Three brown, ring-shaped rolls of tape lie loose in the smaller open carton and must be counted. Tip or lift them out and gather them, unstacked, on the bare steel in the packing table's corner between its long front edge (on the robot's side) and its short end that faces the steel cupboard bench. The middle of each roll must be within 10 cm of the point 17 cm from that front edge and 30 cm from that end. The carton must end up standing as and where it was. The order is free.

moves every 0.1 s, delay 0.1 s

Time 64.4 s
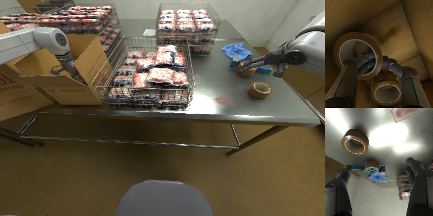C553 R608574362514585551402503522123t500430646i512570647m488570647e643539246 L383598368495600492416500554010t500515645i512488647m488486647e371531279

R451471495499482498500e492487517 L496434503t500481491i500518492m500516494
R452472495499482498500e490486517 L494431506t500479489i500520490m500517492
R451472496499483498500 L493430507
R451472495499483498500 L494431507t500479490
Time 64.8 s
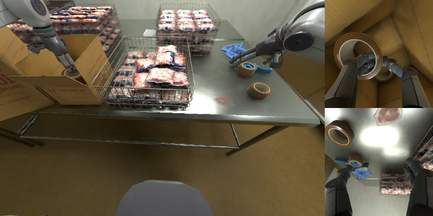C553 R588563360504585552400506497123t500430646i512570647m488570647e640533252 L381572370496600492416501554010t500514644i512488647m488486646e376523281

R451473495499482498500 L500433506500501499500m500517493
R451473494499482498500e485483520 L517436505500501498500
R451473494500483498500e483481520 L534445502500500496500
R451474494500483498500e480481522 L551460498500500495500
